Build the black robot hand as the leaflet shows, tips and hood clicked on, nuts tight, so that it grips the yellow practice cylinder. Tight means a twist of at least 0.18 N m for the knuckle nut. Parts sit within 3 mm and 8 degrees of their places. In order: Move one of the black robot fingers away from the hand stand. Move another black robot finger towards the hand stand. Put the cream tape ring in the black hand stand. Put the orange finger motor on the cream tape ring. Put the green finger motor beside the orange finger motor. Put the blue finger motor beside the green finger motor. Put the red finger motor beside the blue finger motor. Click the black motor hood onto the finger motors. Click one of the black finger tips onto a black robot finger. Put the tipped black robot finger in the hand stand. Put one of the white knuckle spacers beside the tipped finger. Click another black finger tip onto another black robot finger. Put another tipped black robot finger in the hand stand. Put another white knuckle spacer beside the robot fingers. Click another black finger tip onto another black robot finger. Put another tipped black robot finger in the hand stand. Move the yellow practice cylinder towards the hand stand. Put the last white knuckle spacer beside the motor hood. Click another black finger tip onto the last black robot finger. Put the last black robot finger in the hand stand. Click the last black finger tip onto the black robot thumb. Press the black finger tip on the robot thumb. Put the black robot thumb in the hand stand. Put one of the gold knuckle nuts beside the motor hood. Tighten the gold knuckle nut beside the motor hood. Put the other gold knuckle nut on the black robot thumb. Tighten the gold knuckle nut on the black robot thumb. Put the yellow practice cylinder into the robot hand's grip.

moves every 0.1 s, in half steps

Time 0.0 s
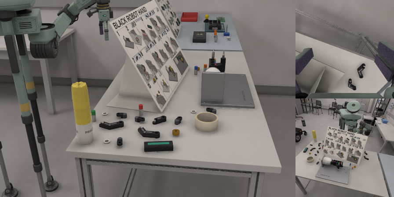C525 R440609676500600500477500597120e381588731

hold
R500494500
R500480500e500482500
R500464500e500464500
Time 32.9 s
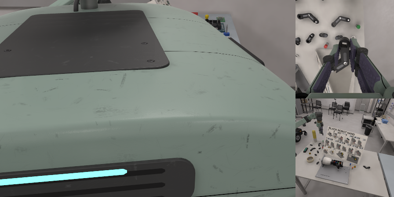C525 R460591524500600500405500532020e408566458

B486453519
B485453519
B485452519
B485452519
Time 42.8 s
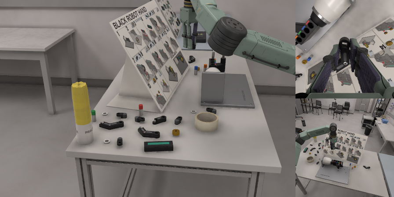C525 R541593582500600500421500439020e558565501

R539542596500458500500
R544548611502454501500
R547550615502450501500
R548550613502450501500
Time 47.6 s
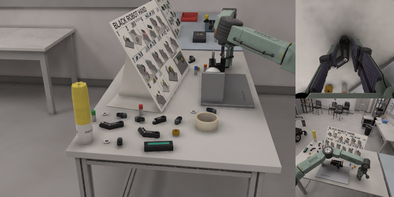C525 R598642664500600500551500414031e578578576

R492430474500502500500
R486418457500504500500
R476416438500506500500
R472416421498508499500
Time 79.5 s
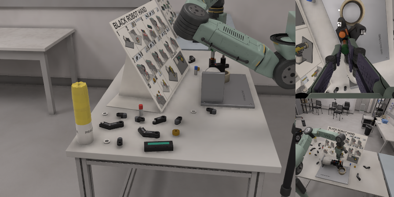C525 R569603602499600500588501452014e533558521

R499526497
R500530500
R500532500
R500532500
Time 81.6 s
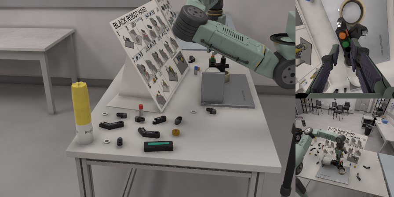C525 R568606602500600500588500452024e532559521

R485460554
R479480573499496502500
R473512586499496502500
R471538594502496501500
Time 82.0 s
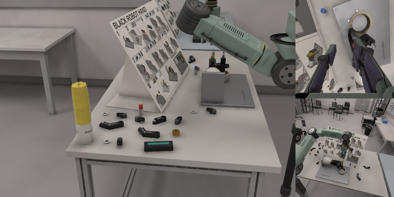C525 R564600617500600499589499454036e536557534

R470564591502494501500
R474580582502494501500
R479582569502494501500
R482572554
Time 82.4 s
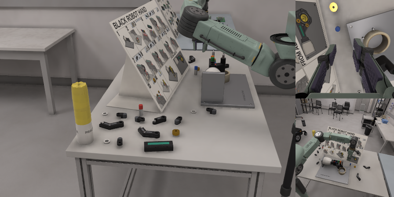C525 R559613633501600499591499458036e538565548

R487552539502498501500
R492534526
R497516512
hold
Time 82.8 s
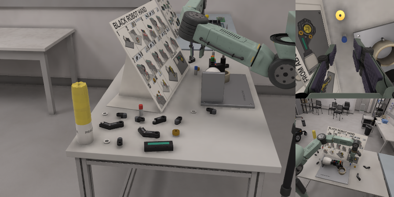C525 R556622641501600499591499459036e539569553

hold
R498510499
R498522499
R498540499502498501500
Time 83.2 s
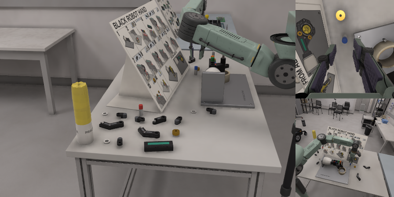C525 R556625641500600500591500459036e538570553

R500550500
R500552500
R500550500
R500538500
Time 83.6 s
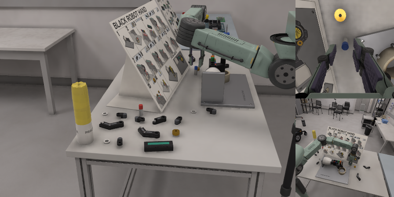C525 R556636641500600500592500460036e537575552

R500524500
R500510500
hold
hold
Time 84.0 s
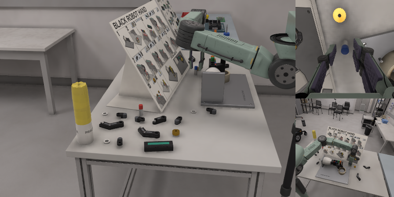C525 R556639641500600501592500460036e536577552

R500500500500500500464
hold
hold
hold
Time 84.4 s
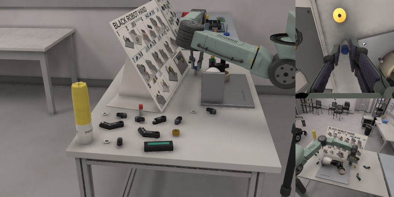C525 R556639641500600501592500460016e536577552

hold
hold
hold
hold
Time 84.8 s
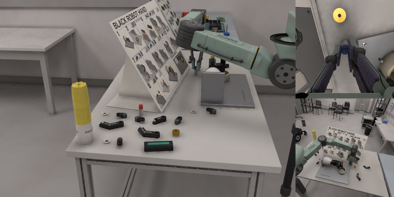C525 R556639641500600501592500460014e536577552

R500490500
R498478499
R500458493
R499442486
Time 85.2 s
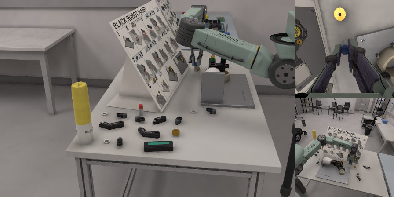C525 R556634640500600501592500460014e536574552

R498428467500502500500
R498420448500504500500
R496414426500504500500
R495416412498504499500
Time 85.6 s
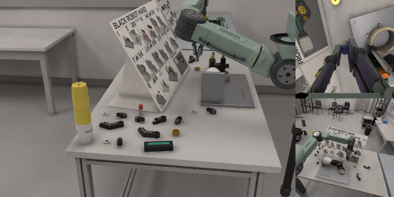C525 R555617630499600502591501458014e535565541

R497418406498504499500
R499422405498506499500
R514440409
R530464416496504500500
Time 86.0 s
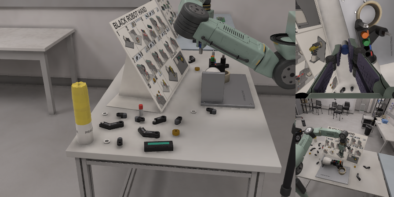C525 R557600607499600502589502455014e533558523

R545490429496506500500
R553510445
R546518464498502499500
R533516480499502497500
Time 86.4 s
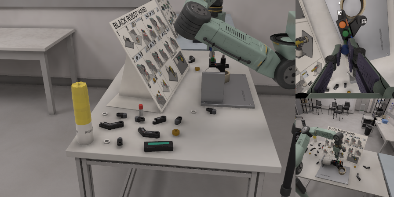C525 R566602597499600501588501452014e533556515

R517510491
hold
R500500500500500500500
hold
R500500500
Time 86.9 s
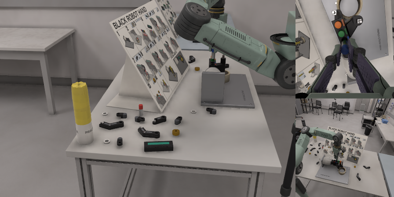C525 R568603596500600501588501452014e533556514

R500504500
R500510500
R499518502
R499526502
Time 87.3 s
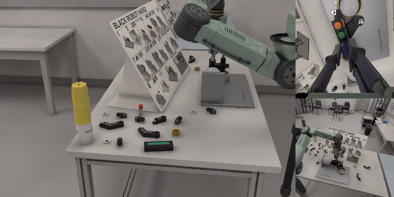C525 R568606596500600500588501452014e533557514

R500530500
R500532500
R500532500
R500530500
